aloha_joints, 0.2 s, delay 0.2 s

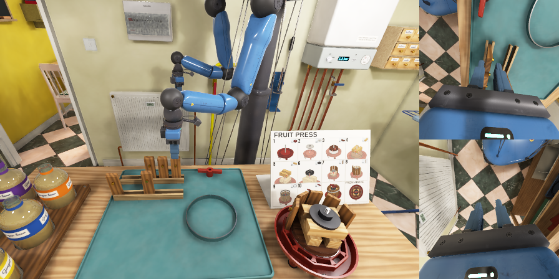R joints 14 -22 133 0 -111 -14, 285 -267 184, 0 0 -100, 0 100 0, 30. L joints 13 8 99 0 -107 -34, 473 310 158, 0 0 -100, 35 94 0, 24. Torso joints 813. Base. Camera 625 925 617, -37 -76 -53, -91 41 5
[0.235, 0.147, 1.721, 0.001, -1.870, -0.594, 0.25, 0.247, -0.376, 2.318, 0.000, -1.943, -0.246, 0.32, 0.813, 0.000, 0.000, 0.000]

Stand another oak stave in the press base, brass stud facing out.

[0.234, 0.136, 1.659, 0.001, -1.799, -0.592, 0.25, 0.247, -0.375, 2.318, 0.000, -1.943, -0.247, 0.32, 0.813, 0.000, 0.000, 0.000]
